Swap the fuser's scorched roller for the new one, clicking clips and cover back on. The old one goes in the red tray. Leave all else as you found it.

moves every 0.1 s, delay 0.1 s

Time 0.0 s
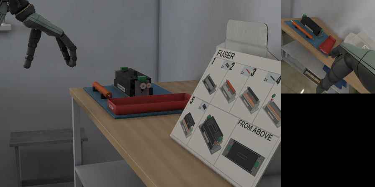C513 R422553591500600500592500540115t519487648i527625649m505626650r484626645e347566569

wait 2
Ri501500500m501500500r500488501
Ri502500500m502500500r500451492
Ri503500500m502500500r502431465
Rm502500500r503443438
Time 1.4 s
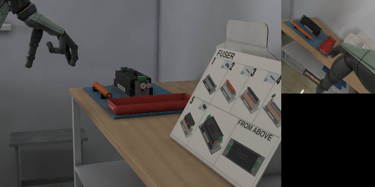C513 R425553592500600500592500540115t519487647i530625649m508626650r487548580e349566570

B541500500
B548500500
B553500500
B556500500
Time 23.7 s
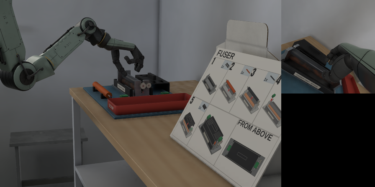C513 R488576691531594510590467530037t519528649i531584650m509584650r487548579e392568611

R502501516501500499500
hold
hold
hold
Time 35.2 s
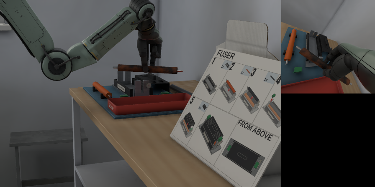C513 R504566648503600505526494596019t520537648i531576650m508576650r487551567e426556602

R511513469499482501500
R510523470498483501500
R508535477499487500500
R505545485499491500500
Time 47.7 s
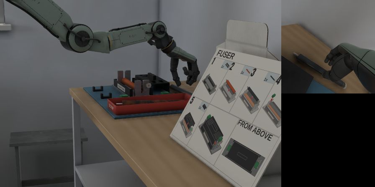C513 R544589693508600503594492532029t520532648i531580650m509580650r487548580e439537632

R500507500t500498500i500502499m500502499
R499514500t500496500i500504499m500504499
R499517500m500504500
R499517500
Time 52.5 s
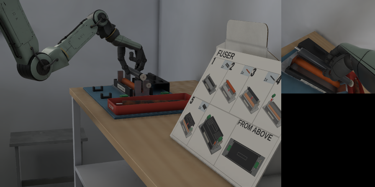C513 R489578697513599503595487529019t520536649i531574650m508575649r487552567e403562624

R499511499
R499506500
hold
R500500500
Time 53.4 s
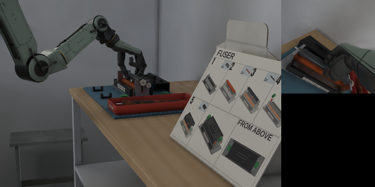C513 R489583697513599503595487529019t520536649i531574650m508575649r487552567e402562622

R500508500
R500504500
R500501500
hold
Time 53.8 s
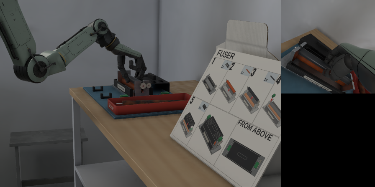C513 R489586697513599503595486529019t520536649i531574650m508575649r487552567e401563621

hold
hold
Rt504529489i498486495m499487494
Rt501512497i499495498m499495498
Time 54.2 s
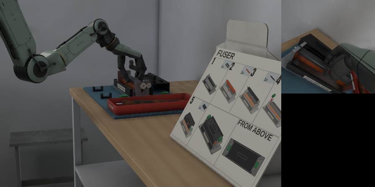C513 R489586697513599503595486529019t520536649i531574650m508575649r487552567e401563621

R500500500t500499500i499500500m500500501
Ri500501500m500501500
hold
R500498500t500500499i500501500m500501499
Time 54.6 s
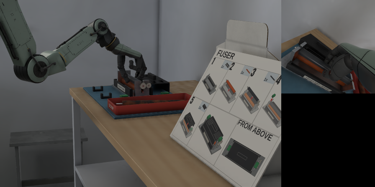C513 R489586697513599503595486529024t519533649i531576650m508576650r487552567e401563621

R500490500t500498500i500502500m500502500
R500481500t500495500i500507500m500506500r500499503
R500476500t500494500i500508500m500507500r500498506
R500477500t500496500r500499506
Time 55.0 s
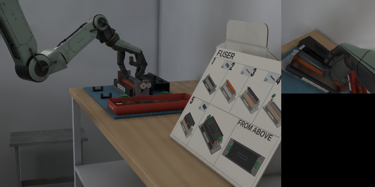C513 R489580697513599504595486529032t519530649i531581650m508581650r487551569e402562622

R500486500t500499500i499502500r500499507
R500495500r500499506
Rr500498505
hold
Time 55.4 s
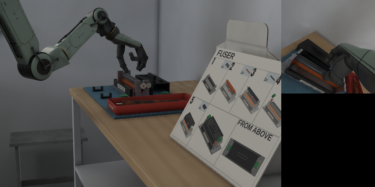C513 R489575697513599503595486529038t519528649i530584650m508584650r487549578e404561624

hold
Rt500496501i499506501m499495498
Rt500484502i497519502m498481485
Rt500470501i494528501m499470463
Rt501467498i494531497m500475454
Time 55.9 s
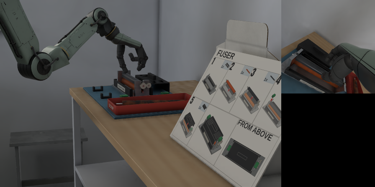C513 R489575697513599503595486529043t519522650i529593652m507576644r487548579e404561624

Rt501476497i493521496m501492465
Ri495510497m501498483
Rt500496499m501499493
Rm500500494
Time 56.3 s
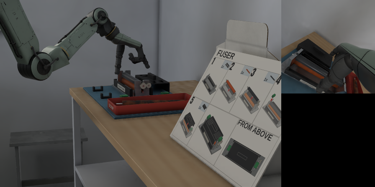C513 R489575697513599503595486529082t520487648i520625649m508552595r487548579e404561624

R500500498t500501500i500493501
R498499490501500498500t500505501i500490501
R496498478502500495500t500508501i500489501
R495497465503499493500t499510501i499490501
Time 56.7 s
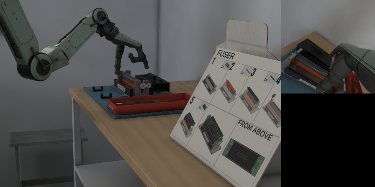C513 R489575695514599504595485529077t520489648i520617650m507553590r487548579e402562623

R493497455503499492500t499510500i499490500
R493498451t500510500i500490500
R494499451499499501500t500510500i500490500
R496501454497499507500t500510500i500490500
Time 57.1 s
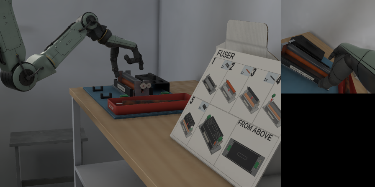C513 R486574677524597508592475529057t519502649i519604650m507553590r487548579e392568608

R497504457496500512500t500511500i500489500
R498511460495500514500t500510500i500489500
R498518466495499514500t500510500i500495500
R499522478496499510500t500510500i500495500
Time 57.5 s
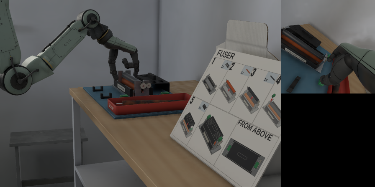C513 R483576657509600503595490531037t519516649i519591650m507553590r487548579e390569602

R500521490t500502499i500494499
R500513497499501501500t501512498i502482497m500500497r500501498
Rt500501500i500499500m501500500r500500501
Rt500501500i500501500m500500501r500500501
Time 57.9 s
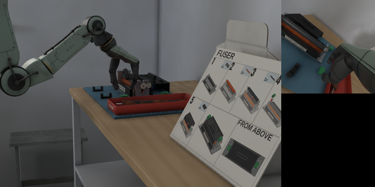C513 R482584651500600501595500532023t520525648i520581649m508553589r487548579e390569600

Rt500498501i499508501m500500502
R499502500
R498510499499499500500
R497518499
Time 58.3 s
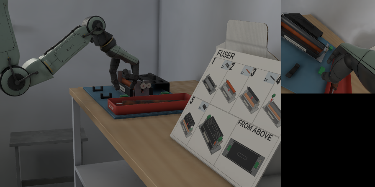C513 R482585651500600500595500531024t520526649i520585650m508553590r487548580e390569600

R498519499
R499515499
R500508500
hold
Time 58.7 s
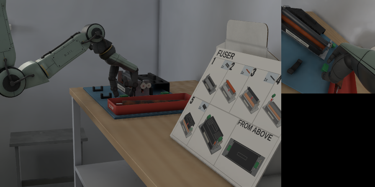C513 R481592651500600499595500532024t520526649i520585650m508553590r487548580e386570598

R500500500
hold
Rt500503500
Rt500506500i500496500
Rt500506500
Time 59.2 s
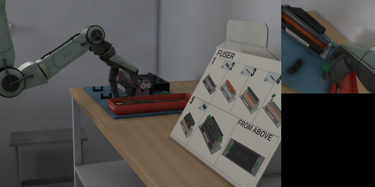C513 R481593651500600500595500532022t520528649i520585650m508553590r487548580e386570598

Rt500505500i500496500
Rt499504500i500496500
Rt499504500i500496500
Rt500499500i500501500
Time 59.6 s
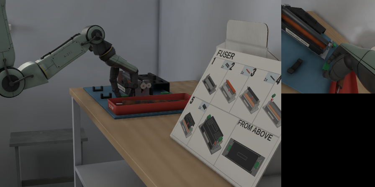C513 R481593651500600500595500532014t519534649i520581650m508553590r487548580e386570598

Rt501506498i501494498m500500499r500500499
Rt502514496i502487497m500499496r500500496
Rt502519494i503482495
Rt502517495m500500496r500500496
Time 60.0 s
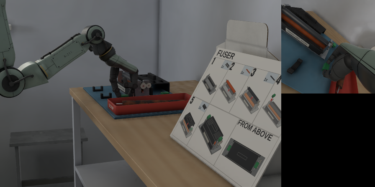C513 R481593651500600500595500532011t520535648i521579650m508552587r487549577e386570598

Rm500500496r500500497
Rt502517495m500500496r500500497
Rm500500496r500500497
Rm500500496r500501497
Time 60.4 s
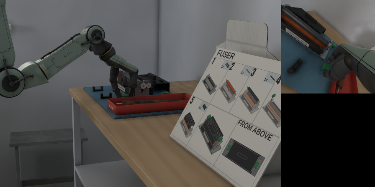C513 R481593651500600500595500532011t520536648i521579650m508552582r487549573e386570598

R500498500
R500489500i502483495m500500497r500501497
R501479501
R504467505499500500500m500501498r500501498
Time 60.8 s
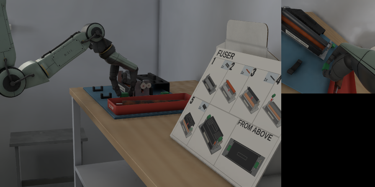C513 R482588651500600500595500532011t520536648i521579649m508552577r487550569e388570599

R509459510498500500500
R516463519496499499500m500502499r500502499
R523471528494499498500
R526482532493499498500
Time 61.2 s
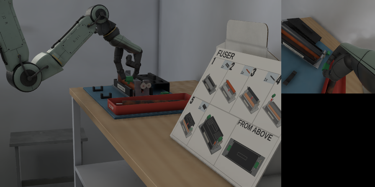C513 R487574657502600495594500533011t520536648i521579649m508554576r487552568e398567606

R525491531494499498500
R519499524495499498500
R513504516497500498500
R507504508
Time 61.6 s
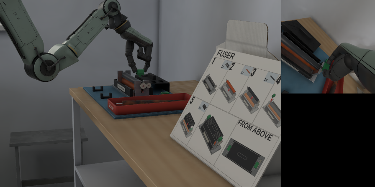C513 R498571669504599486594501534012t520536648i521579649m508554576r487552568e411560619

hold
hold
hold
hold
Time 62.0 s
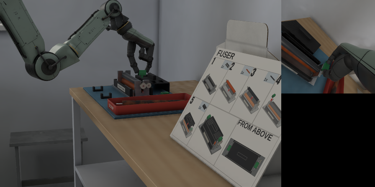C513 R498571669505599486594500533012t520536648i521579649m508554576r487552568e411560619

R498504499499501497500
R497508499499502494500
R498510500
R499510500
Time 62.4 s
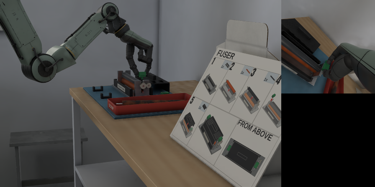C513 R498574669509598485595496532012t520536648i521579649m508554576r487552568e408562618

R500508500499500499500
R500505500
R500502499
R500500498
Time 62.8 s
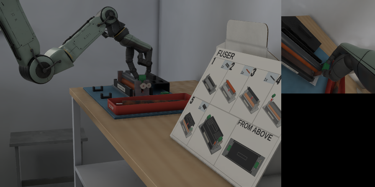C513 R498577669510598484595495532012t520536648i521579649m508554576r487552568e406563617

R501500497501500501500
R501501497502500501500
R501502496506500502500
R501503496509501504500
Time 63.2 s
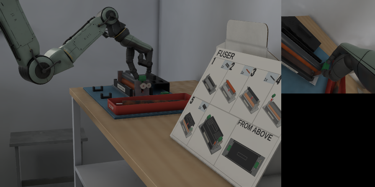C513 R498577668509599487595495532012t520536648i520579649m508554576r487552568e406563616

R501503497509502504500
R500503499506501502500
R500503499503501501500
hold
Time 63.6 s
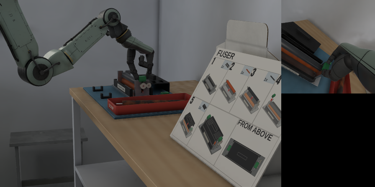C513 R498577668505600498595495530012t520536648i521579649m508554576r487552568e406564613

hold
R500504500t503526491i504474491
R499505501t504532488i506468488
R499509500t504533487i506467487
R499513501
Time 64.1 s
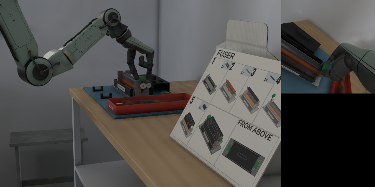C513 R498578667505600499596495529011t520537648i523579650m508554576r487552568e406564613

R499516503i500466486
R499517502
R500513500t504533487i505467487
R500509499
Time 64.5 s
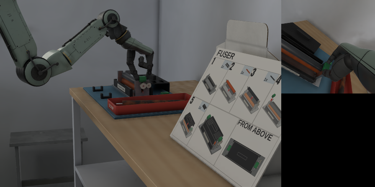C513 R498578668506600499596494529010t518537647i520579649m508554576r487552568e405564612

R500504499
R500500499
R500499500
hold
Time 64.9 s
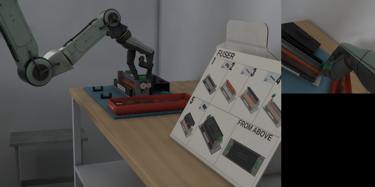C513 R498578668505600499596496529011t519537648i521579649m508554576r487552568e406564613

hold
Rt502517495i502483495
R500499500t499500500i500499500
Rt500499500i500501500
R500499499
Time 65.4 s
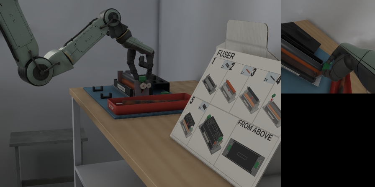C513 R498578668505600498596496529012t519536648i521580650m508554576r487552568e406564613

Rt500500499
R500497500i500500499
R500489500t500495500i499504500m500500501r500500501
R503483500t500491501i499507500m500499506r500498505
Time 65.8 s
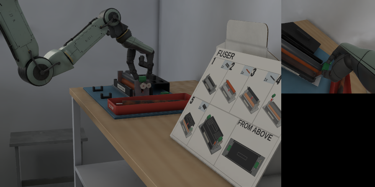C513 R498577668505600498596496529015t519534647i521582649m508554576r487552568e406564613

R514486498500499501500t501492501m500500507r500499506
R527492497500499502500t501496501i500502501m500500507r500499506
R539499495501499503500i500499500m500499506r500499506
R544505495501499503500i500498500m500499505r500498505
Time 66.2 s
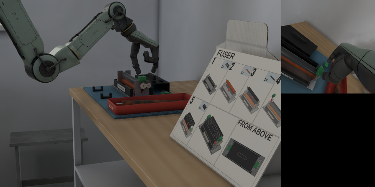C513 R505571667504600498595497530026t519526649i520588650m508554583r487551574e413560616

R539516495501499502500m500499504r500498504
R528526497r500499502
R514527498
R505523499501500499500
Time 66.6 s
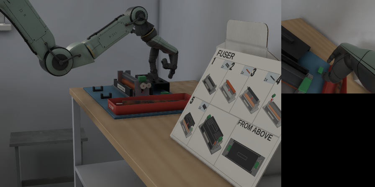C513 R521578665499600499595501531025t519526649i520587650m508552589r487548579e424555616

R500514500
R500505500
hold
hold
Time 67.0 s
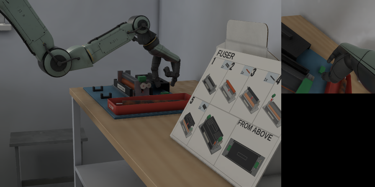C513 R522584664500600500595500532025t519526649i520587650m508552589r487548580e422556615

R499509500500499500500
R498518500
R498519500
R499514500
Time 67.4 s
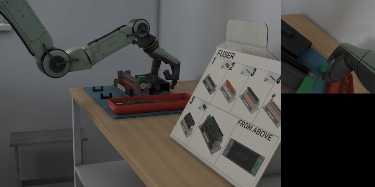C513 R522589664500600500595500532025t519526649i520587650m508552589r487548580e421557614

R500508500
hold
hold
hold
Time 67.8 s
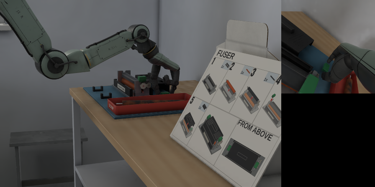C513 R522593664500600500595500532025t519526649i520587650m508552589r487548580e420558614

Rt500504500i500497500
Rt500505500i500496500
Rt500505500i500496500
Rt500505500i500496500
Rt500504500i500496500
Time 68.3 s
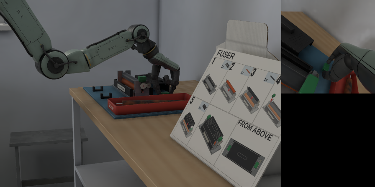C513 R522593664500600500595500532017t520531649i520583650m508552589r487548580e420558614

Rt500504500i501495500
Rt500505500i501495500
Rt500506498i500494498r500500499
Rt501513496i501488496m500500497r500500497
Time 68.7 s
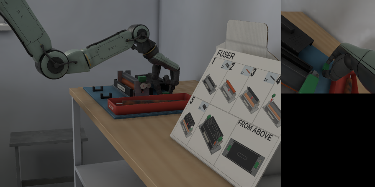C513 R522592664500600500595500532013t520534649i521580650m508552589r487548580e420558614

Rt502519494i503482494m500500496r500500496
Ri503483495r500500496
Ri503483495m500500496r500500497
Rm500500496r500500497
